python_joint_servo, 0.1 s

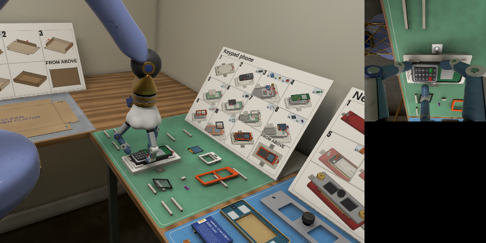R joints -13 36 -16 112 18 35 13, 484 8 853, -2 2 -100, 88 -47 -3, 63, tips 0 -38 139, 36 20 140, -35 20 140. Torso joints 540. Camera 206 -631 1293, 48 76 -44, 86 -50 7
arm.servo_j([-0.229, 0.628, -0.271, 1.956, 0.308, 0.619, 0.234])
arm.gripper.move(0.063)
arm.move_thumb(0.000, -0.038, 0.139)
arm.move_index(0.036, 0.020, 0.140)
arm.move_middle(-0.035, 0.020, 0.140)
torso.move(0.540)

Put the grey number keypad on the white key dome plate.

arm.servo_j([-0.234, 0.626, -0.276, 1.952, 0.303, 0.632, 0.241])
arm.gripper.move(0.065)
arm.move_thumb(0.000, -0.038, 0.140)
arm.move_index(0.040, 0.023, 0.142)
arm.move_middle(-0.034, 0.019, 0.140)
